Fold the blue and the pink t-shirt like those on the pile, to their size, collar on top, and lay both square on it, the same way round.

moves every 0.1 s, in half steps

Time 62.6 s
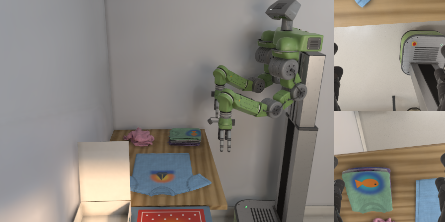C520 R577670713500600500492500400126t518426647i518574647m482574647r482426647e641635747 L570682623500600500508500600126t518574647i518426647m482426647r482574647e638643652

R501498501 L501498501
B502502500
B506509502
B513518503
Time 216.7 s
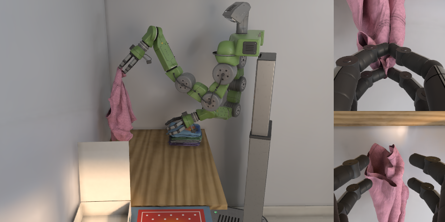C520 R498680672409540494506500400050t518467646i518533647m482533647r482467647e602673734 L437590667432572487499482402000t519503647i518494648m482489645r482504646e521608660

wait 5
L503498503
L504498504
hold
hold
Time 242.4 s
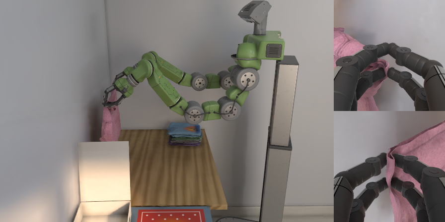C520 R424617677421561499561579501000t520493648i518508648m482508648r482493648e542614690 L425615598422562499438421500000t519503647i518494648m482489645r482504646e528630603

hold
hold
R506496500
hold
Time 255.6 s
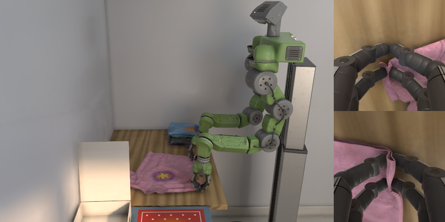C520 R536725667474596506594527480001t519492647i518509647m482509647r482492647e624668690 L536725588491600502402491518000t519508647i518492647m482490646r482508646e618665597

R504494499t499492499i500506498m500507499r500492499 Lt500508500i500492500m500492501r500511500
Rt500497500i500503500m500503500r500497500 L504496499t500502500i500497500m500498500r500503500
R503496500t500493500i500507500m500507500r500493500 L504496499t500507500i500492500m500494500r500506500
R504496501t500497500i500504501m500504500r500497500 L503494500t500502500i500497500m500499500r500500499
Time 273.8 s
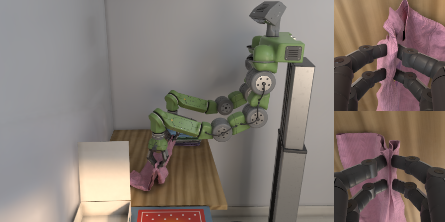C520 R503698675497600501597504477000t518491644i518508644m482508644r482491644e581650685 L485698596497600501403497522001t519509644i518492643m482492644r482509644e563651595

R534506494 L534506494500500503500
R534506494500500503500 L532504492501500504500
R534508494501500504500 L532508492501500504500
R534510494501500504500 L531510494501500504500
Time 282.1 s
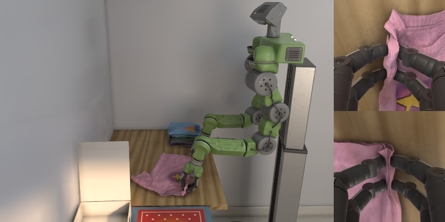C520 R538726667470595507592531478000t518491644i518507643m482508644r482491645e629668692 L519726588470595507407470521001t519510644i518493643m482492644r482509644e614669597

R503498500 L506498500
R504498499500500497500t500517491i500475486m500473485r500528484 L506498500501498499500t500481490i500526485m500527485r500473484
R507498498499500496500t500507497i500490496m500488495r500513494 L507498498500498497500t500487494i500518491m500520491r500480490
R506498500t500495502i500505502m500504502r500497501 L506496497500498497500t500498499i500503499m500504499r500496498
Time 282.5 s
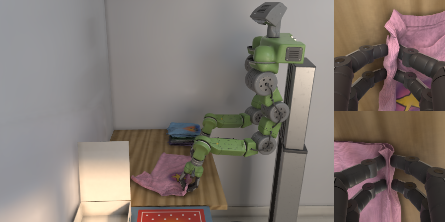C520 R539726667471596507593529478001t518490645i518507644m482508645r482490645e628668692 L520725588472596506407471521002t519510645i518493643m482492644r482509644e614669597

R506496500500500497500t500491502i500511503m500511502r500491502 L507496498500496497500t500507502i500490503m500491502r500508502
R507496498499500496500t500492502m500510502r500492502 L506498500500496497500t500507502i500490503m500491502r500508502
R507496498t500490501i500512502m500512501r500489501 L507498501500498497500t500512502i500484503m500486502r500513502
R506498500500500497500t500497500i500504500m500504500r500496500 L507498498501498496500t500505501i500494501m500494501r500506501
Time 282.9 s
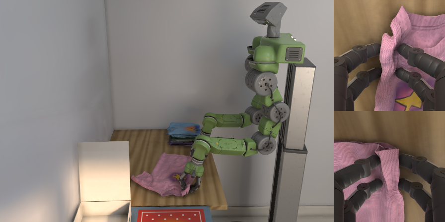C520 R540725667473596506594527478023t518480647i518519647m482520647r482481647e628668692 L521725588473596506406473518023t519520647i518481647m482481646r482519647e614668597

R506496500500500497500t500495500i500506500m500506500r500494500 L507496498501496496500t500506500i500493500m500493500r500507500
R506496500499498496500t500498500i500503500m500502500r500498500 L506496497500496497500t500502500i500498500m500498500r500502500
R506496500t500495500i500506500m500505500r500494500 L507498498500498497500t500505500i500495500m500495500r500505500
R507498498499500496500t500498500i500503500m500502500r500498500 L507498498500498497500t500502500i500498500m500497500r500503500
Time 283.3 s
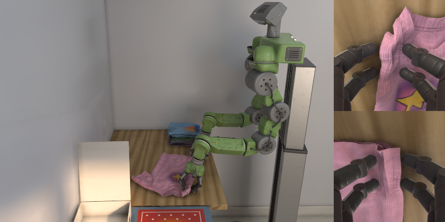C520 R541725667476597505594525478032t518476647i518524647m482524646r482476647e628668692 L522725587476597506405475516032t519524647i518476647m482477646r482523647e613668597

R510498498t500496500i500504500m500504500r500496500 L508498500499498496500t500504500i500496500m500496500r500504500
R511498497499500496500 L513498498499500496500t500502500
R514498497498500493500t500497500i500503500m500503500r500497500 L514498497498500493500t500503500i500497500m500497500r500503500
R514496497498500493500t500498500m500502500r500497500 L514496497498500493500i500497500
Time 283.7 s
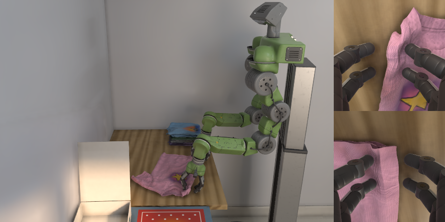C520 R543724666480598505595521478039t518473647i518527647m482527647r482473647e628667692 L525724586480598505403479516038t519527647i518473647m482473646r482527647e613668597

R513494498498500493500t500498500i500503500m500503500r500497500 L511494497498500493500t500502500m500497500r500503500
R510494498498500493500t500498500 L510492498498500493500t500502500i500498500
R506492500498500493500t500498500i500502500m500503500r500498500 L506492500498500493500t500502500i500498500m500497500r500503500
R503490500498500493500t500498500i500502500r500498500 L503490500498500493500t500502500i500498500
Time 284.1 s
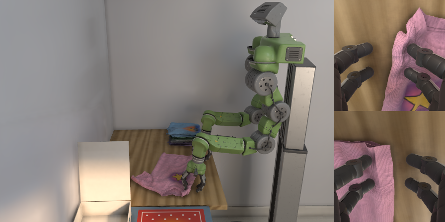C520 R545723666485599503596516478043t518470647i518529647m482530647r482471647e627667691 L526723586485599504403484516043t519530647i518471647m482470646r482530647e612667596

R503482500498500493500t500498500i500502500m500502500r500497500 L501482499497500494500t500502500i500497500m500498500r500502500
R500476500t500498500i500503500m500502500 L500474500499500496500t500502500m500498500r500502500
R500470500500500494500t500497500m500503500r500497500 L500468503500500494500t500503500i500497500m500497500r500503500
R499466501498500493500i500502500 L499464501498500493500
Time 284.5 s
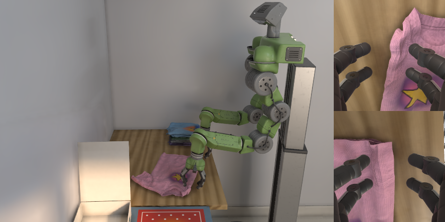C520 R545718666489599503597511478049t518468647i518532647m482532647r482468647e624666690 L526718586488599503402488516049t519532647i518468647m482468646r482532647e609666596

R499468501498500493500t500498500i500502500m500502500r500498500 L499468501498500493500t500502500i500498500
R494472503498500493500 L496474501498502493500
R485476504m500501500 L485476504498504493500m500499500r500501500
R472478506499500496500t500499500i500501500m500501500r500499500 L472478509499504496500t500501500i500499500
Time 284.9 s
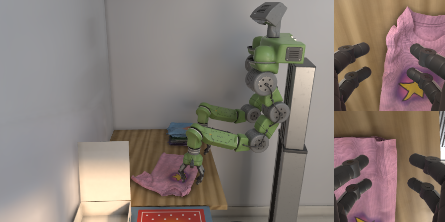C520 R543712666493600502597507478051t518466647i518533647m482533647r482466647e620664689 L524712587493600502402493518051t519534647i518467647m482467646r482533647e604665595

R459480508498500493500i500501500 L459480513499504496500i500499500m500499500r500501500
R448482511498500493500m500501500 L451482516498504493500r500501500
R441484512500500494500 L442484516498504493500
R439488514499500496500t500499500i500501500m500501500r500499500 L441486518499504496500t500501500i500499500m500499500r500501500
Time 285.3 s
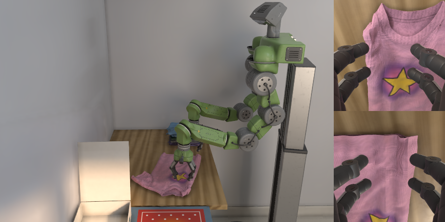C520 R531709668498600501597502477052t518466647i518534647m482534647r482466647e608661686 L513709590498600500402498521052t519534647i518466647m482466646r482534647e592663594

R444490512499500496500 L444490518499504496500
R446492512499500496500 L447492518500504497500
R449498512 L449496515
R449502512 L451500513500502500500
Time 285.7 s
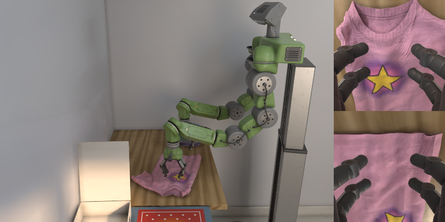C520 R520709671501600500597499478054t518465647i518535647m482535647r482465647e596657685 L501708593500600500403500523054t519535647i518465647m482465646r482534647e579660594

R451506513 L451506513
R451508513 L449508512
R452510512 L452510512
R458510512 L458510512
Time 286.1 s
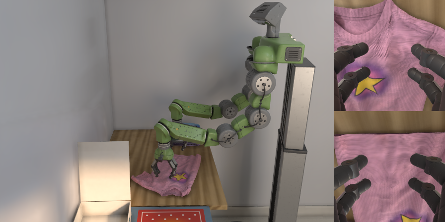C520 R509711673501600500597499477054t518465647i518535647m482535647r482465647e586655685 L491711595501600500403501523054t519535647i518465647m482465646r482534647e568658595

R466512509 L465510510
R475512509 L472510509
R482512507 L482512507
R487514504 L489514503
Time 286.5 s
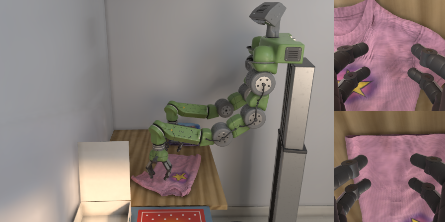C520 R503714675501600500597499477054t518465647i518535647m482535647r482465647e580653685 L485714597500600500403500523054t519535647i518465647m482465646r482535647e562656596

R493518502 L492516503
R494520503 L494518503
R496520501 L497520503
R499520501 L499520501
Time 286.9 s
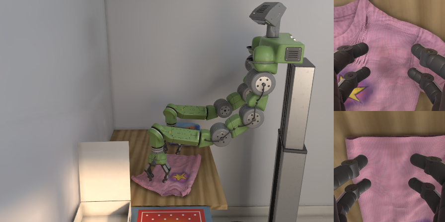C520 R502718675501600500597499477054t518465647i518535647m482535647r482465647e579653685 L483718597500600500403500523054t519535647i518465647m482465646r482535647e561657596

R501512501 L501512501
L501502501
hold
hold
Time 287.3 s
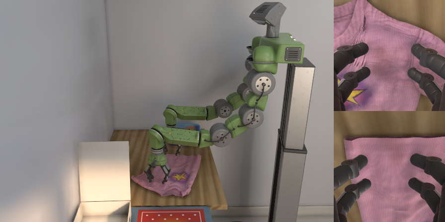C520 R502719675500600500597500477054t518465647i518535647m482535647r482465647e579654685 L483719597500600500403500523054t519535647i518465647m482465646r482535647e561657596

hold
R501498501
hold
hold
R503498503
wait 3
R503502500 L503502500
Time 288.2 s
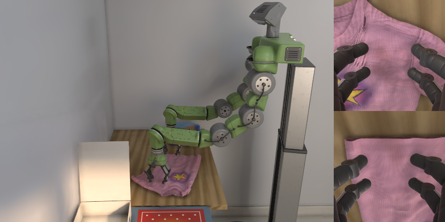C520 R502719675500600500597500477054t518465647i518535647m482535647r482465647e579654685 L483719597500600500403500523054t519535647i518465647m482465646r482535647e561657596

R503504500 L503506497
R503508500 L504508496
R504510501 L503510494
R506512500 L503512494
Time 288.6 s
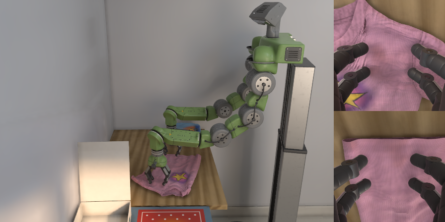C520 R502721675500600500597500477054t518465647i518535647m482535647r482465647e579654685 L483721596500600500403500523054t519535647i518465647m482465646r482535647e561657595

R506514500 L503514494
R506516500 L506514494
R504514501 L503514494
R503512500 L503512494499498501500
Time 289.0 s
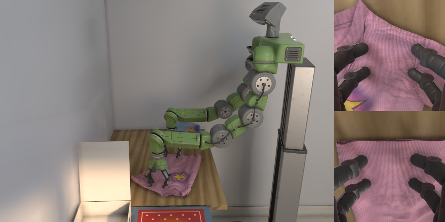C520 R503724675500600500597500478054t518465647i518535647m482535647r482465647e579655685 L484724595500600500403500523054t519535647i518465647m482465646r482535647e561658595

R503512500 L503512494
R504510501 L504510496
R504506501 L503506497
hold
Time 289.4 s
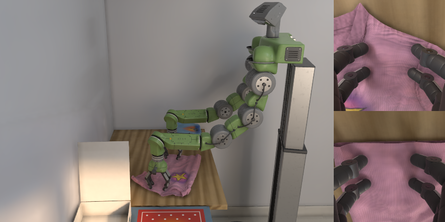C520 R503727675500600500597500477054t518465647i518535647m482535647r482465647e579656685 L484727594500600500403500522054t519535647i518465647m482465646r482535647e561659595

R503500500 L503500500
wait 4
R501502501 L503502500
R501506501 L503504500
R501508501 L503508500m500499501
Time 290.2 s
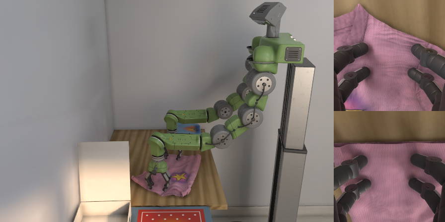C520 R503727675500600500597500478054t518465647i518535647m482535646r482466647e579656685 L484727594499600500403500522054t519535647i518465647m482466646r482535647e561659595

R503510500500502500500
L503508500
Rr500499500 Lr500501500
R504508501 L503510500i500499500
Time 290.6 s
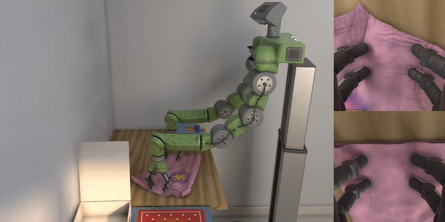C520 R503727675500600500597500477054t518465647i518535646m482535646r482466646e579655685 L484727594500600500403500523054t519535647i518465646m482466646r482535646e561658595

R504508501r500498500 Lm500498501
hold
L503508500
Ri500500501
Rr500498501
Rm500500501 Li500500501
Lr500502501
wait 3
Rt500502500i500497500m500496500r500503500 L506510500t500497500i500504500m500503500r500497500
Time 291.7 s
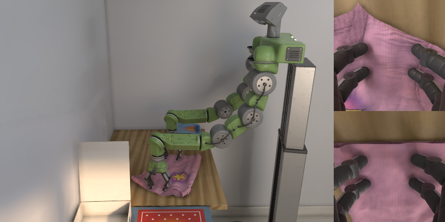C520 R503727675500600500597500477054t518465647i518535647m482535647r482465647e578655685 L484727594500600500403500522054t519535647i518465647m482465647r482535647e560658595

R506510500t500506499i500491498m500491498r500509498 Lt500494499i500509499m500509499r500491499
R508510500t500512497i500483496m500483496r500517496 L508508500t500488497i500517496m500517496r500483496
R508508500t500517495i500475493m500475493r500525493 L508508500t500483495i500524493m500525493r500476493
R508506500t500516496i500478494m500478494r500522494 L507508498t500485496i500520494m500521494r500480494
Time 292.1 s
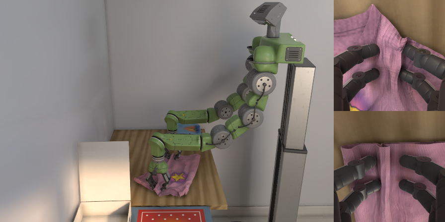C520 R503728675500600500597500477021t518479643i518516642m482516642r482484642e579656685 L484728594500600500403500522021t519520643i518483642m482483642r482516642e561659595

R508504500t500509499i500489498m500489498r500511498 L507504498t500492500i500510499m500510499r500490499
R508504500t500502501i500498501m500498501r500502501 L508502500t500499501i500501501m500501501r500499501
R510504498t500495503i500508504m500507504r500493504 L511502500t500506503i500492504m500492504r500507504
R511504500t500491504i500514505m500513505r500487505 Lt500509503i500487504m500488504r500512504
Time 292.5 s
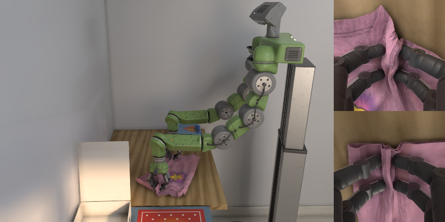C520 R504728674499600500597501477015t518483643i518513643m482513643r482486643e580657685 L485728593499600499403499523016t519518644i518486643m482486643r482514643e563660594

Rt500490503i500515504m500514504r500486504 L508504500t500509503i500487504m500487504r500513504
R508508500t500493503i500511503m500511503r500489503 L507506501t500506503i500490503m500490504
Rt500495502i500508502m500509502r500491502 L506510500t500504502i500492503m500491503r500508503
R508510500t500499501i500500501m500500501r500500501 L508512500t500500501i500499501m500499501r500500501
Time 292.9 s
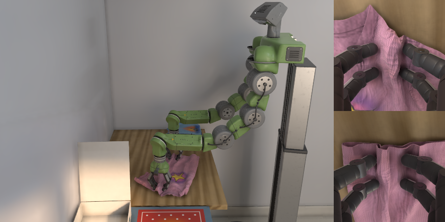C520 R505727674499600500597501477031t518476646i518523646m482523646r482477646e581657685 L486727593499600500403499523031t519524647i518477646m482478646r482523646e563660594

Rt500505499i500492499m500492498r500509498 Lt500495498i500508498m500507498r500491498
R508510500t500512496i500481494m500481494r500520494 L510512498t500488496i500517495m500516495r500482494
R510510498t500520492i500472488m500472488r500529487 L511512500t500482494i500524491m500524491r500474490
R510508498t500521491i500472486m500472486r500528486 L510510498t500481493i500526488m500525489r500474488
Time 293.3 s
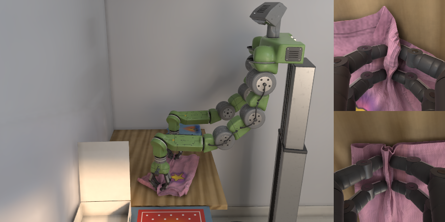C520 R506728674500600500597500477002t518488642i518506640m482509641r482491642e582657685 L487728593499600500403499523002t519512642i518493641m482491642r482509642e564660594

R508504500t500513496i500484494m500482493r500519492 L510506498t500488496i500517493m500517493r500482493
R510504498t500510497i500487496m500484494r500518493 L511506500t500491497i500513495m500515494r500485494
R510506498t500509497i500488495m500485494r500516493 L511506500t500493498i500510496m500513495r500487495
R510508498t500511496i500486494m500483493r500519492 L511508500t500491497i500512495m500515494r500485494
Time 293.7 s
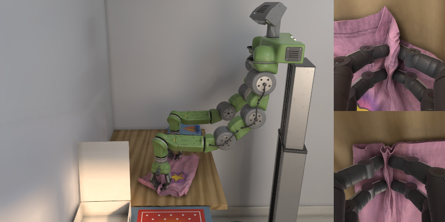C520 R507728674499600500597501477002t518488643i518506642m482508643r482490643e583658685 L488728593499600500403499523002t519512643i518494642m482492643r482509643e565661594

R510510498t500510497i500488495m500484494r500517493 L510510498t500491497m500514494
R511510500t500514494i500483491m500480490r500522489 L510510498t500486495i500518491m500520490r500479490
R511510500t500515494m500479490r500523489 L513510498t500486494r500478489
R511510500t500518492i500478488m500475486r500527485 Lt500481491i500524486m500526485r500472484
